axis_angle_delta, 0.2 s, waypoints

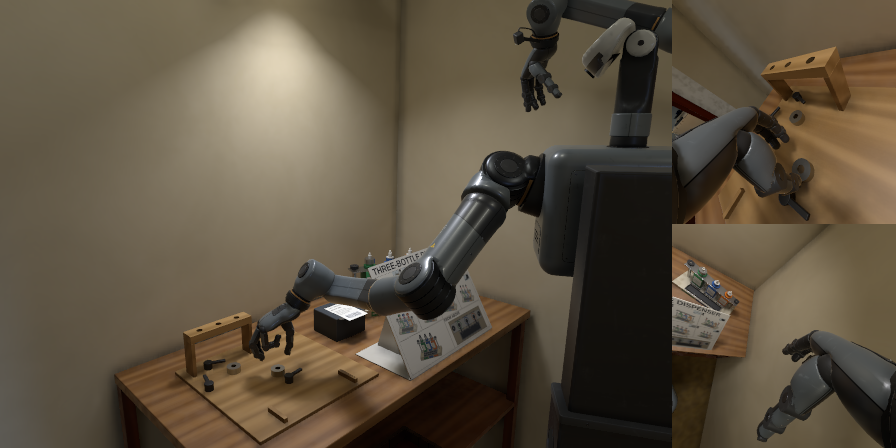R 387 117 691, -7 -39 -92, 89 39 -23, 96, tips 17 -13 122, 29 106 123, 6 107 125, -18 107 121. L 16 736 74, -1 -1 -100, 52 -85 0, 49, tips 16 -14 124, 27 -79 125, 6 -80 124, -13 -40 66. Base. Camera -967 268 653, 93 29 -23, 29 -96 -1

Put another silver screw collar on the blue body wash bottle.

right position: 0.0 0.0 0.0; thumb: 0.0 0.0 0.0; index: 0.0 0.0 0.0; middle: 0.0 0.0 0.0; ring: 0.0 0.0 0.0
left position: 0.2 -0.5 -1.6; rotation: 0.16 0.97 -0.16 0.1; gripper: 4.9; thumb: 0.0 -0.1 0.0; index: 0.0 0.0 0.0; middle: 0.0 0.0 0.0; ring: 0.0 -0.1 -0.1
base: 0.0 0.0 0.0
